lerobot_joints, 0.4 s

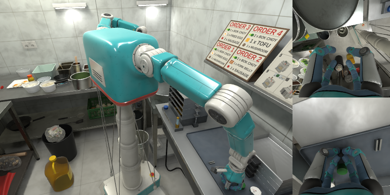R joints 3 86 -64 85 93 -29 -13, 178 -630 18, 0 0 -100, 99 17 0, 10, tips 0 -13 123, 11 0 123, 0 11 123, -12 0 123. L joints 79 84 -82 127 -86 76 -18, 359 324 322, 0 0 -100, 24 -97 0, 40, tips 0 26 123, 26 0 123, 0 -27 123, -27 0 123. Torso joints 661. Base. Camera -358 -780 746, 48 71 -52, 82 -57 -2
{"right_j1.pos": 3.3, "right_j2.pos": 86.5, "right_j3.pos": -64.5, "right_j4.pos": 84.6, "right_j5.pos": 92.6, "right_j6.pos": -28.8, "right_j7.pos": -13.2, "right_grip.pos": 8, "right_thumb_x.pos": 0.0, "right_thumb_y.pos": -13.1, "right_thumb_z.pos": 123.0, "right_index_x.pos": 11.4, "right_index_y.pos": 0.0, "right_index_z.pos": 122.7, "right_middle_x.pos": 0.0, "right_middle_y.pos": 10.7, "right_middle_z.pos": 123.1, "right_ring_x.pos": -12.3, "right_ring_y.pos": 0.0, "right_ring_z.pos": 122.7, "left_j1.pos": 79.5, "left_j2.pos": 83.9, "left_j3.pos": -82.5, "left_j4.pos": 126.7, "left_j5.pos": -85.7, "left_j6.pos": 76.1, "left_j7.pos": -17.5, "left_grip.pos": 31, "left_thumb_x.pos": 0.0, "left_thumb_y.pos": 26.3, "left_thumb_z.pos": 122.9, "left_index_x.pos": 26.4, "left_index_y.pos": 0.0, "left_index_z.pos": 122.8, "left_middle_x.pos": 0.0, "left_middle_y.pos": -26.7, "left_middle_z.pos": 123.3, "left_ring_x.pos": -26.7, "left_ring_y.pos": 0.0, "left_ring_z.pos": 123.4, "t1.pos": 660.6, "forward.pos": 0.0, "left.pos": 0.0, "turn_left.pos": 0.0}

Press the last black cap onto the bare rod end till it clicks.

{"right_j1.pos": 3.7, "right_j2.pos": 92.7, "right_j3.pos": -63.6, "right_j4.pos": 92.8, "right_j5.pos": 90.7, "right_j6.pos": -30.1, "right_j7.pos": -9.8, "right_grip.pos": 0, "right_thumb_x.pos": 0.0, "right_thumb_y.pos": -1.1, "right_thumb_z.pos": 117.0, "right_index_x.pos": -3.6, "right_index_y.pos": -1.0, "right_index_z.pos": 114.7, "right_middle_x.pos": 0.0, "right_middle_y.pos": -5.3, "right_middle_z.pos": 114.1, "right_ring_x.pos": 2.8, "right_ring_y.pos": -1.0, "right_ring_z.pos": 113.6, "left_j1.pos": 79.5, "left_j2.pos": 83.9, "left_j3.pos": -82.5, "left_j4.pos": 126.6, "left_j5.pos": -85.7, "left_j6.pos": 76.1, "left_j7.pos": -17.5, "left_grip.pos": 31, "left_thumb_x.pos": 0.0, "left_thumb_y.pos": 26.7, "left_thumb_z.pos": 122.4, "left_index_x.pos": 27.5, "left_index_y.pos": 0.0, "left_index_z.pos": 122.7, "left_middle_x.pos": 0.0, "left_middle_y.pos": -26.6, "left_middle_z.pos": 123.3, "left_ring_x.pos": -26.6, "left_ring_y.pos": 0.0, "left_ring_z.pos": 123.4, "t1.pos": 660.6, "forward.pos": 0.1, "left.pos": 0.0, "turn_left.pos": 0.0}
